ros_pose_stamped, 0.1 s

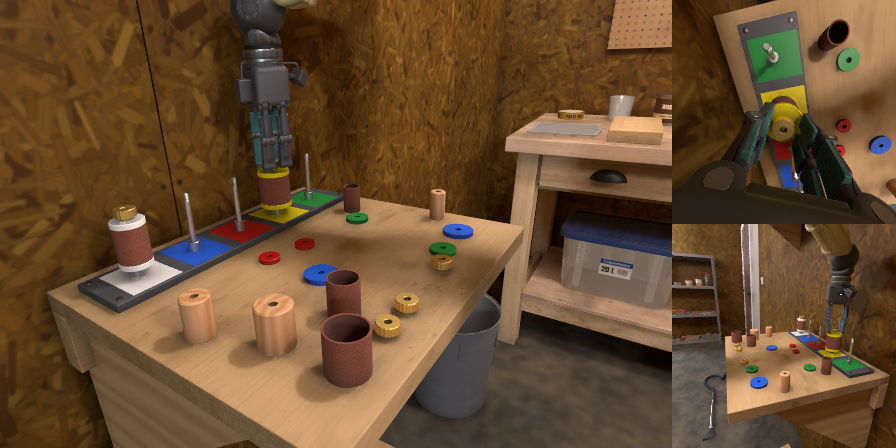R 887 -504 999, 1 0 -100, -61 79 0, 35. Base. Camera 631 208 1165, 19 -91 -37, -98 -19 -4
pose: {position: {x: 0.8868, y: -0.5038, z: 0.9987}, orientation: {x: -0.320, y: 0.947, z: -0.001, w: 0.003}}
gripper: {position: 0.0353}
base: {forward: 0.0000, left: 0.0000, turn_left: 0.000}

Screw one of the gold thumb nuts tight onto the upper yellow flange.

pose: {position: {x: 0.8871, y: -0.5042, z: 0.9984}, orientation: {x: -0.508, y: 0.861, z: -0.002, w: 0.003}}
base: {forward: -0.0001, left: 0.0000, turn_left: 0.000}
